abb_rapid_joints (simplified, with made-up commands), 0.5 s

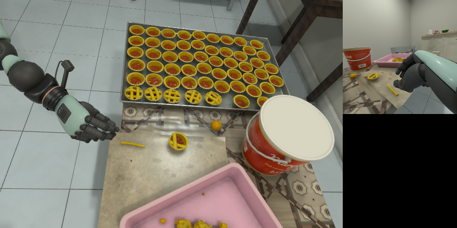R joints 55 -12 75 -22 10 34, 359 -260 632, 79 -1 -62, 31 -86 40, 14, tips 15 32 125, 22 62 125, 5 61 125, -11 40 66, -27 37 60. Torso joints 213. Camera 432 -565 1169, 13 55 -83, 99 -3 13
MoveAbsJ [55.3,-11.8,74.8,-22.3,10.5,33.9], v10, fine, tool0;
g_MoveTo 14.4;
Set_thumb [15.1,32.0,124.7];
Set_index [21.8,61.7,124.9];
Set_middle [5.0,61.2,125.4];
Set_ring [-11.3,40.3,66.1];
Set_little [-27.0,37.4,60.0];
Set_torso [213.3];

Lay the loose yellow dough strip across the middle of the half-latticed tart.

MoveAbsJ [55.2,-12.5,77.1,-22.0,9.0,34.5], v50, fine, tool0;
Set_thumb [15.2,32.1,124.7];
Set_index [21.7,61.8,124.9];
Set_middle [5.0,61.3,125.5];
Set_ring [-11.2,40.4,66.1];
Set_little [-27.0,37.9,59.8];
Set_torso [180.7];
